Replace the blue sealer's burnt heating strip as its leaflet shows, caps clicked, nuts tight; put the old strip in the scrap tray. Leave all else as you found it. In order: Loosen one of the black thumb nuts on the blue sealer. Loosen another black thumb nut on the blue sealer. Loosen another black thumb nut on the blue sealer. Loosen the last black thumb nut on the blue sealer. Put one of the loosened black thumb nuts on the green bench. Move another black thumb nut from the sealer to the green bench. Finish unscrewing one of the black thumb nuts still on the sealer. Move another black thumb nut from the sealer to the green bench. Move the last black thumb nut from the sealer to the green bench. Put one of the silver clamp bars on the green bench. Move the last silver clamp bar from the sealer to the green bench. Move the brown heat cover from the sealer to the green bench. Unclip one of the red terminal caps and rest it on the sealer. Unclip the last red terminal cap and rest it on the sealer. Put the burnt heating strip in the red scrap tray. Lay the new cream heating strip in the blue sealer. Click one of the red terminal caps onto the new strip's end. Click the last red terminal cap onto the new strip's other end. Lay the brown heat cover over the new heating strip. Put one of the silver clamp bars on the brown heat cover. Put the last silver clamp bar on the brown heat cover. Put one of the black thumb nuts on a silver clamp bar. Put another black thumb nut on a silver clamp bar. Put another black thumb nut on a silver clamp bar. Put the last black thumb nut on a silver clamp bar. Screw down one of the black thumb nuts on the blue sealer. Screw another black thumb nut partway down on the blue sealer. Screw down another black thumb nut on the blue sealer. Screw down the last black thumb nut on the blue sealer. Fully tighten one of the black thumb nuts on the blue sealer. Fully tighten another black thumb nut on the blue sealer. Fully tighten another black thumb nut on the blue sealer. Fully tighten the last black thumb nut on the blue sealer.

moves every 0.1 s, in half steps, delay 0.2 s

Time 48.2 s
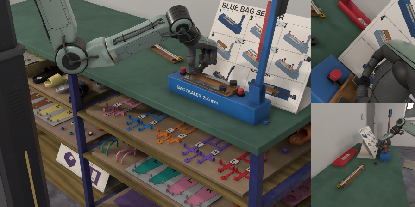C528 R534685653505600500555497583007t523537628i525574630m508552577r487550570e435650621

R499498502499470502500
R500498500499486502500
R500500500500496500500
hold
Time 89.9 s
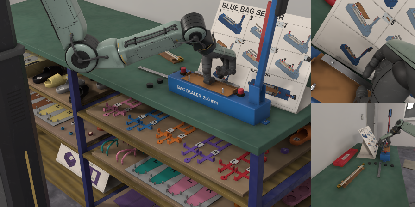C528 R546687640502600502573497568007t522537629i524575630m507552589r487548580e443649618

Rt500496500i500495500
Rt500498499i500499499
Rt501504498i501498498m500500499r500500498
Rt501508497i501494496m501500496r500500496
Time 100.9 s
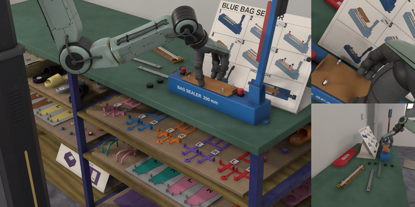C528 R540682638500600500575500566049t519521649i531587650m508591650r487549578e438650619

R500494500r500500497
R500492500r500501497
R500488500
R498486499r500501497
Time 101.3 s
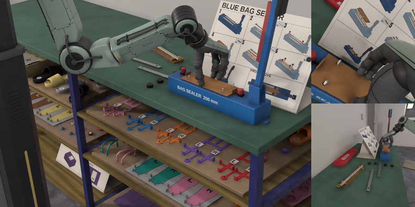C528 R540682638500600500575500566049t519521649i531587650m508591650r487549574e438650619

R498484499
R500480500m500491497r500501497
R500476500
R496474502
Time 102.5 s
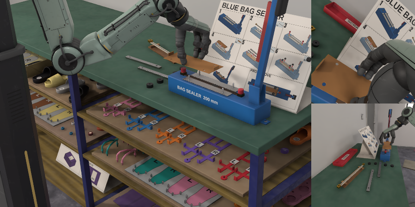C528 R524668652501600500574500567049t519520649i531587650m508591650r486552568e429651621

R422510571502498501500
R423514569
R424518567
R424518567
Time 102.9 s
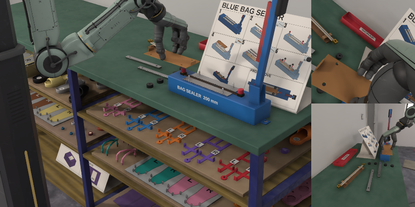C528 R507670668500600500574500567049t518520649i531587650m508591650r486552568e416652619

R426520566502498501500
R427522564
R427524564
R430526564
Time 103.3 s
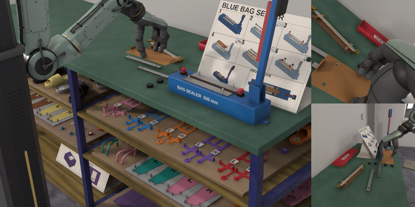C528 R490674683500600499574500567049t519520649i531587650m508591650r486552568e408651613

R430530564502498501500
R431532562
R432538561
R432544561
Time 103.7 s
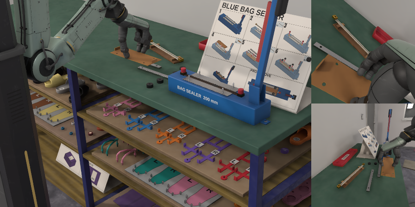C528 R474680698500600499573500568049t518520649i531587650m508591650r486552568e409651608

R443550551502498501500
R458554538
R478546521
R493530505
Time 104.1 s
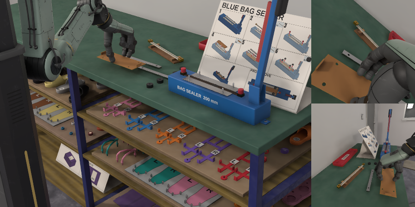C528 R461688710501600500573500568049t519520649i531587650m508591650r486552568e413651608

R501518498
R501508498
R500504500
hold
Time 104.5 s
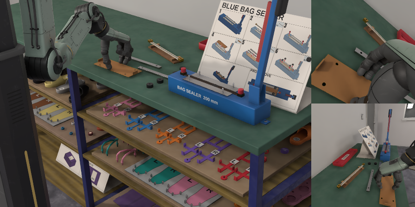C528 R457697714500600500573500569049t518520649i531587650m508591650r486552568e413651608

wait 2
Rt502514498i499494499m499493498r500500501
R500502500t501506499i500501500m500499499r500498506
Rt501498500i500508500m500504500r500497509
Rt501495500i500510500m500506500r500500508
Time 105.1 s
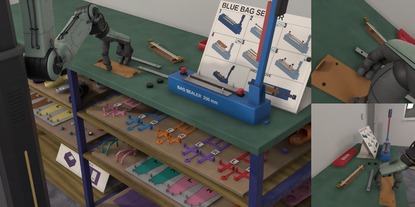C528 R457698714500600500573500569049t518520649i531587650m508591650r486552568e413651608

Rt501493500i500510500m500505500r500499507
R500500500i500504500
R500496500m500502500
R500486500t500500501i500499500
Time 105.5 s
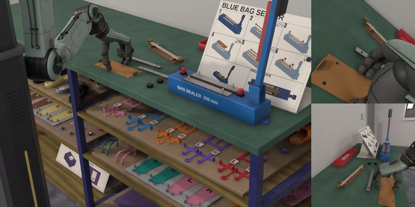C528 R457698714500600500573500569057t519519648i531595650m508595650r487550577e413651608

R500480500t500501500
R500486500m500499500
R500494500
hold
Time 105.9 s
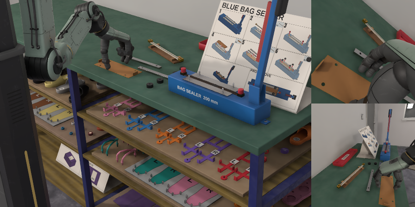C528 R457696714500600500573500569063t520515649i531597650m508597650r487548580e413651608

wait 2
Rt500497501i499504501m499495498
Rt500488502i496514502m498479487
Rt499479500i493522500m498463466
Rt500476498i493522497m500464450
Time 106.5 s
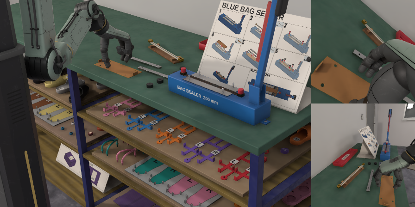C528 R457695714500600500573500569062t520515649i531598650m508595649r487548580e414651608

Ri493514497m500481459
Rm501494476
Rm501499490
Rt500499500i499500500
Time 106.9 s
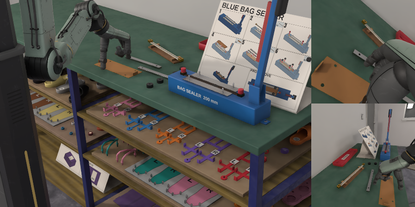C528 R457695714500600500573500569080t519490648i522623649m507554600r487548580e414651608

hold
hold
R508490494498500499500t500508501i500497501
R518480484497500497500t500511501i500494501
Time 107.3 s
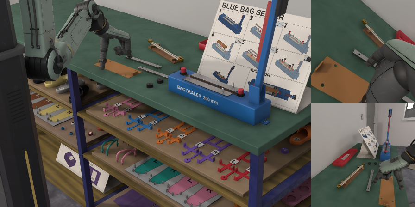C528 R457695714500600500573500569083t519487647i520625648m508553590r487548580e414651608

R532474470495500496500t500513501i500491501
R547474455495500496500i500490501
R556476447495500496500t500506500i500490500
R560478446497500495500i500490500
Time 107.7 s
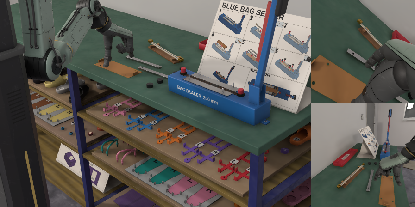C528 R461691710502600498573500569070t520496648i520618650m508553590r487548580e413651608

R560480446495500493500t500502498i500490500
R560482446494500495500t500505500i500490494
R560484446495500496500t500508500i500489488
R560484443495502496500t500509496i501490484
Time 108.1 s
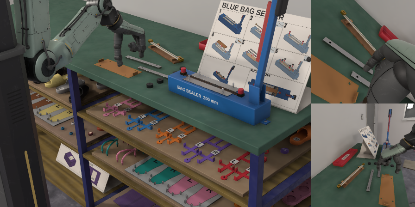C528 R474686697505600495573500569057t520503649i520605650m508553590r487548580e408651606

R560486443494502495500t500510488i502491486
R561486444495500493500t501510483i502491492
R561486444497500495500t502509484i502491497
R561488444495500496500t502509491i501495500
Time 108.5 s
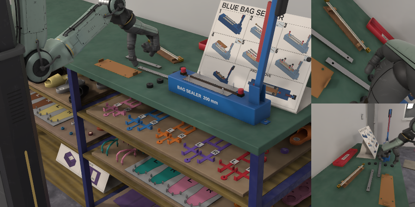C528 R487683684507599492573500569038t520515645i521590633m508553590r487548580e405651609

R561488444494500495500t501509496i501495500
R561488444494502495500t500509499i500495500
R561490444495502496500i500496500
R561490444495500496500t500502500
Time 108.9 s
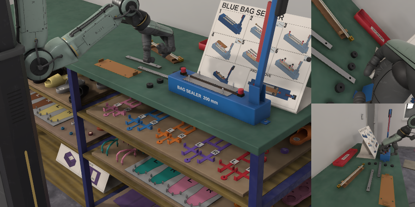C528 R501680672511599489572500569022t522526629i523582631m508553590r487548580e406651614

R561492444495500496500t500501500
R562492442494500495500t500502500
R562492442494500495500t500500499i500498499
R561492444495502496500t501503498i501496498m500500498r500500498
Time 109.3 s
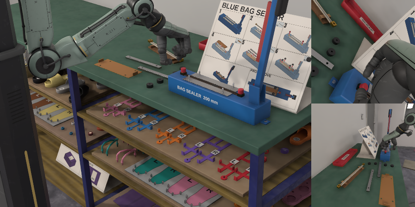C528 R515678659513598486573500569015t522532629i523578631m508553590r487548580e413652618

R561492444497502495500t501500500i500499500m501500500r500500499
R560494443497500495500t500503499i500498499m500500499r500500499
R561496441494500495500t500500501i500502501m500500501r500500501
R562498442494500495500i500502501
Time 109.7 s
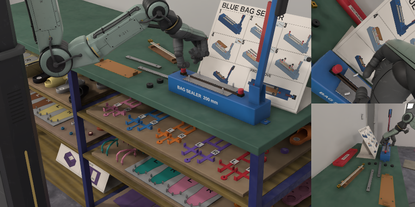C528 R527676647515597484573500568011t522534628i524576629m508553588r487548579e422652620

R561498444495500496500
R561500444495500496500
R561502444494500495500
R561504444495502493500
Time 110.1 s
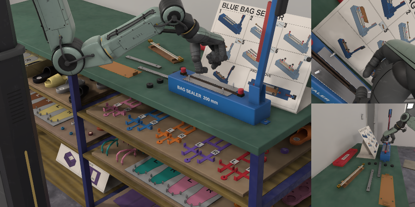C528 R543675632519596480573500569012t523535628i524578631m508553589r487548579e433651620

R561510444495502493500
R557516446494500495500
R544526459494500495500
R530532473
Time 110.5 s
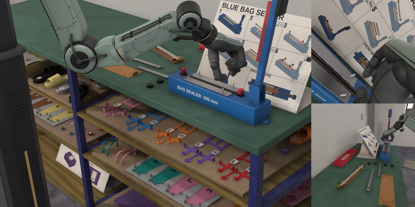C528 R556677619522595477573500568012t523535628i524578631m508553589r487548580e444648617

R514530486498500496500
R503524497
R497516503
R497510503
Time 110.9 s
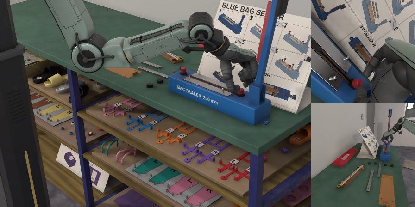C528 R564683612524594474573500568012t523535628i524578631m508553589r487548580e449647615

hold
R500500500
hold
hold
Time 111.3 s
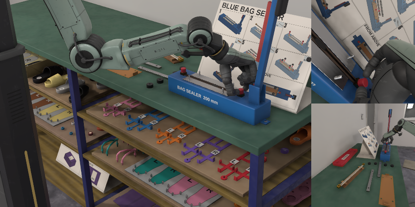C528 R564685612525593474573500568012t523535628i524578631m508553589r487548580e447647615

R500502500t500503500i500496500
R500504500t499505500i500495500
Rt500504500i501495500
Rt500501500i501495500
Rt500497500i500495500
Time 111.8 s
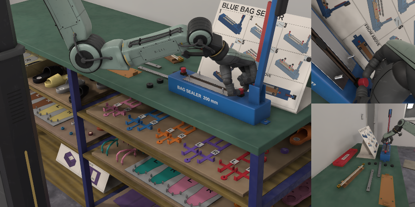C528 R564686612525593474573500568007t522538629i524574631m508553589r487548580e447647615

R502500501i500499500
Rt501506497i501494496m500500499r500500499
Rt502514494i503488492m500500496r500500496
Rt502518492i503484490
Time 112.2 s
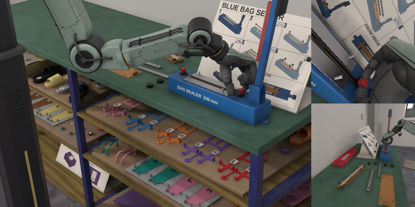C528 R564686612525593474573500568007t522536629i524571631m508553589r487548580e447647615

Rm500500496r500500496
R500494500t502517492i503483491m500500496r500500497
R500488500m500500496r500500497
R500480500m500500496r500501497
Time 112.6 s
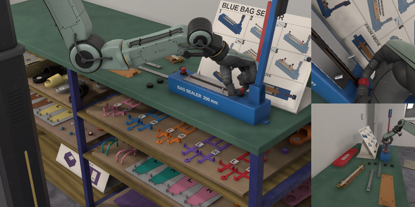C528 R564686612525593474573500568003t522539627i524570630m508553585r487548575e447647615

R500476500m500500496r500501497
R497478500
R496474502m500500497r500501497
R483476512
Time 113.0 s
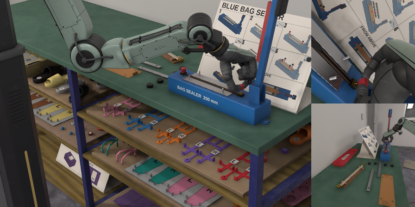C528 R564682612525593474573500568003t522539628i524569630m508553579r487549571e448647615

R461484522501498498500m500501498r500501498
R441502534503498497500
R430518541505498497500m500501499r500501499
R440530536
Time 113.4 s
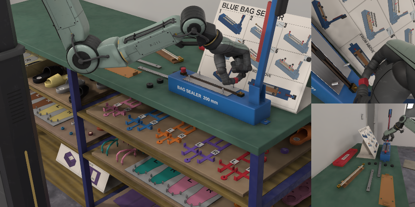C528 R560678615526593475572499569003t522539628i524569630m508553577r487550569e445648616

R459536526501500498500
R480534512501500498500
R495526503
R500516500
